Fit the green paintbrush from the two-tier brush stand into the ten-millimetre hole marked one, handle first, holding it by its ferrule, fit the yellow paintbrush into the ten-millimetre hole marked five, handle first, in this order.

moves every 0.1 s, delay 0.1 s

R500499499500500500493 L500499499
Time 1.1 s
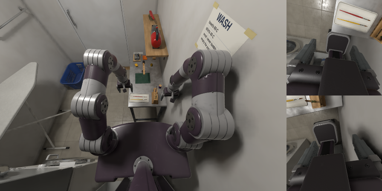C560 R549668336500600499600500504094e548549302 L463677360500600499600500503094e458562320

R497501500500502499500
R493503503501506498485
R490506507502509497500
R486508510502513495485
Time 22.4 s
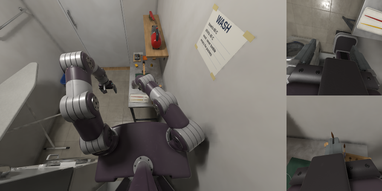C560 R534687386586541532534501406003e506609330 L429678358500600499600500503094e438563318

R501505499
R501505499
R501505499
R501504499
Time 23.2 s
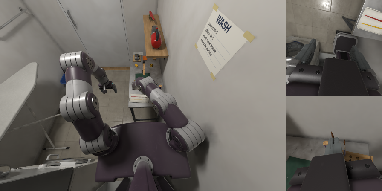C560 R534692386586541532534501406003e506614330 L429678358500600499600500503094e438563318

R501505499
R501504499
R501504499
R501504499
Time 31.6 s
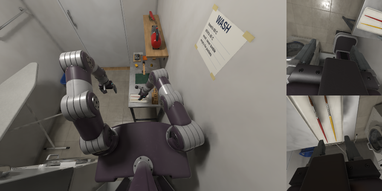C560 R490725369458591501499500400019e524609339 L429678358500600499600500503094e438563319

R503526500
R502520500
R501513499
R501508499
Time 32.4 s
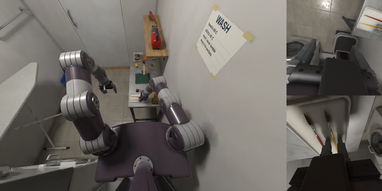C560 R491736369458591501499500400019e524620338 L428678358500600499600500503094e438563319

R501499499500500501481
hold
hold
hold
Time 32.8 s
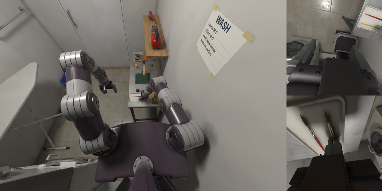C560 R491735369457590501499500400004e525620338 L428678358500600499600500504094e438563319

R500497499
R500489499
R501481498
R501479498
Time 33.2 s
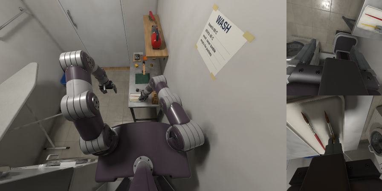C560 R491730369457590501499501400004e524616339 L428678358500600499600500503094e438563319

R501482498
R500490498
R500496499
hold
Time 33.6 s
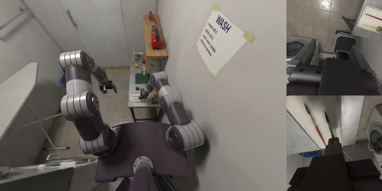C560 R491727369457590501499500400004e524611339 L428678358500600499600500503094e438563319

R501499499
R501499498500500499500
R504495497502498497500
R507490496504496494500
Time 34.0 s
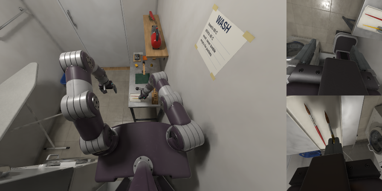C560 R491726368459591501500501400004e524610339 L428678358500600499600500503094e438563319

R510485494505494491500
R512482493507492488500
R513480493508491487500
R513480492508491486500
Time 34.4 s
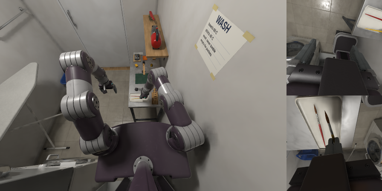C560 R496719367473596507512510401004e520598337 L428678358500600499600500503094e438563319

R513482491506492486500
R513484491505492487500
R511485494506492490500
R509487495507493494500
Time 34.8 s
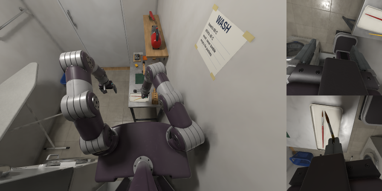C560 R501711365490598515528517406004e516589334 L429678358500600499600500503094e438563319

R509489495507493496500
R509490494508493498500
R509489494509493500500
R508489493509493502500
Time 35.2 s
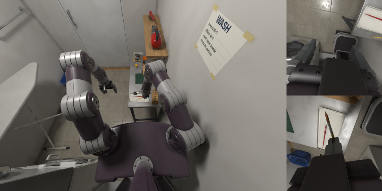C560 R503707364491597525537526411004e517584330 L429678358500600499600500503094e438563319

R508490493508492501500
R509487495510491500500
R510485496513490500500
R510484495515489500500
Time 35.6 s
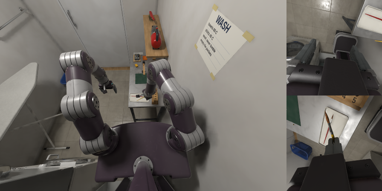C560 R507700361485590540550542424004e520579327 L428678358500600499600500503094e438563319

R510485494515489499500
R511485494514491495500
R513486494512493490500
R514488493509496485500
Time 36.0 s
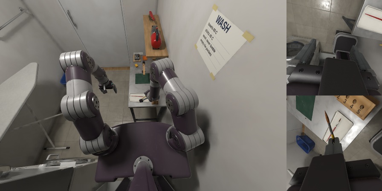C560 R512694359487583555564550441004e521577325 L428678358500600499600500503094e438563319

R514490493507498483500
R514491493506499482500
R515492492505500481500
R515492492504500480500
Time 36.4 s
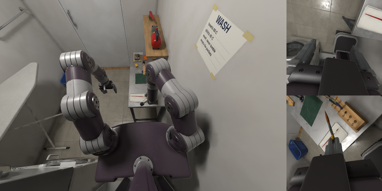C560 R517690357504579561575538446004e514575321 L428678358500600499600500503094e438563319

R514492492503500480500
R514492492503501481500
R514493491502501481500
R514494491501502482500
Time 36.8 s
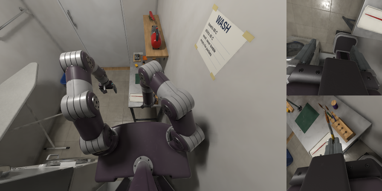C560 R523687354526572564583518447004e507575318 L428678358500600499600500504094e438563319

R513495492500502483500
R510496494500501487500
R506498496500501491500
R504499497500501495500
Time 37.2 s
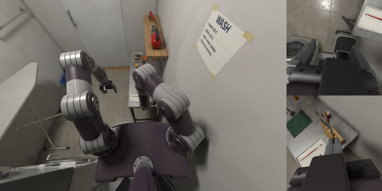C560 R527685352541565564584500446004e502578316 L429678358500600499600500504094e438563319

hold
hold
hold
R503498503503500499500
R506498507506500497500
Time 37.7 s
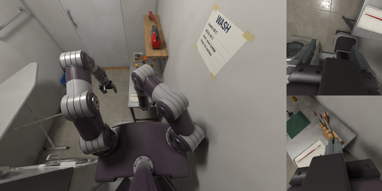C560 R528685352542563565584500446004e501579316 L428678358500600499600500503094e438563319

R508497511509500495500
R509497514510500493500
R509497514510499493500
R509497512510499494500
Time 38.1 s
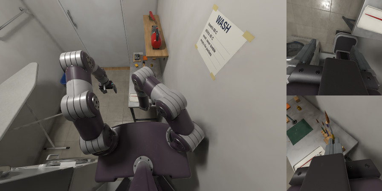C560 R531684358547550573584500446004e501586319 L429678358500600499600500503094e438563319

R507503508507500496500
R504508504
R502506501
hold
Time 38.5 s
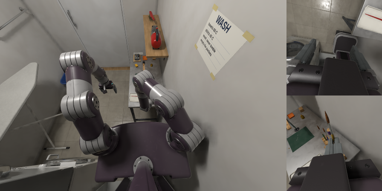C560 R533686361549544576584500446004e501592320 L428678358500600499600500503094e438563319

hold
R501500499501500500500
R501500499
hold
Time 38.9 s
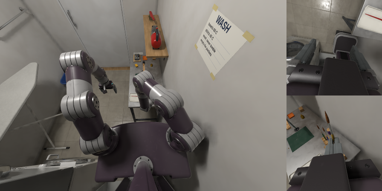C560 R533686361549543576584500446004e501592320 L428678358500600499600500503094e438563319

hold
R500501499
R500502499
R501503499
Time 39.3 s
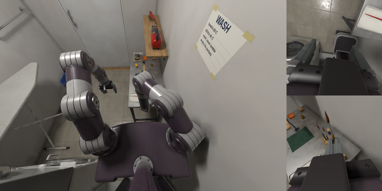C560 R533687361549543576584500446004e501593320 L429678358500600499600500503094e438563319

R501503499
R501503499
R501503499
R501504499
